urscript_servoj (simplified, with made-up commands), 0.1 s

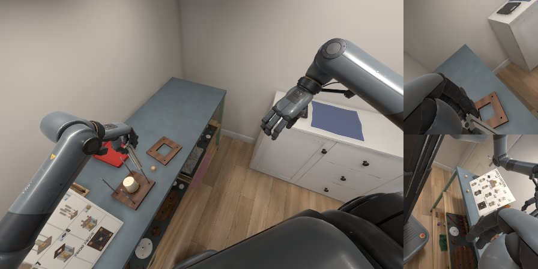R joints -17 81 27 113 124 -98 -78, 370 -401 405, -1 0 -100, -17 99 0, 64, tips 17 6 124, 27 87 125, 6 87 125, -16 87 121. L joints 25 38 -28 119 47 -77 4, 541 99 325, 0 1 -100, -69 72 0, 17, tips 17 -30 123, 25 -63 124, 6 -62 124, -14 -58 121. Torso joints 902. Base. Camera 123 -27 803, 61 -23 -76, -35 -94 0
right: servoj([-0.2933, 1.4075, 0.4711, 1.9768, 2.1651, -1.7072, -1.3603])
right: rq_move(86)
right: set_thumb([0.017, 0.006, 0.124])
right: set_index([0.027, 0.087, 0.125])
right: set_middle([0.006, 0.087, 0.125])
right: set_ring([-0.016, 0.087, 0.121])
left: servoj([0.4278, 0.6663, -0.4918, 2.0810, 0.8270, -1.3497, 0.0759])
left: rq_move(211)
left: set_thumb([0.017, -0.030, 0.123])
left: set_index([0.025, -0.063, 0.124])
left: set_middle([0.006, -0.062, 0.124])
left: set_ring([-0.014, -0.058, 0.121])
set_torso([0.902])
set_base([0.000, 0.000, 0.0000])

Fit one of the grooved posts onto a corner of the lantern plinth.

right: rq_move(85)
right: set_index([0.027, 0.086, 0.125])
right: set_middle([0.006, 0.086, 0.125])
right: set_ring([-0.016, 0.086, 0.121])
left: servoj([0.4206, 0.6647, -0.4976, 2.0752, 0.8200, -1.3376, 0.0707])
left: rq_move(249)
left: set_thumb([0.019, -0.045, 0.119])
left: set_index([0.024, -0.054, 0.121])
left: set_middle([0.006, -0.056, 0.122])
left: set_ring([-0.014, -0.059, 0.121])
set_base([0.000, 0.000, 0.0002])
